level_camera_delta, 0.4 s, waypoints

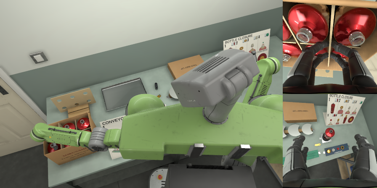R 576 869 767, 17 75 64, 95 -29 8, 126, tips 18 -74 147, 18 74 147, -18 74 147, -18 -74 147. L -570 1103 477, -7 95 32, -93 5 -36, 0, tips 19 7 146, 18 -7 146, -18 -9 146, -18 6 146. Base. Camera 1297, -5 82 58, 100 6 0

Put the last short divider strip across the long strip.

R500500500500500500500i500500500m500500500 L500494500500500500503t500503500i500498500m500497500r500502500 B500500500
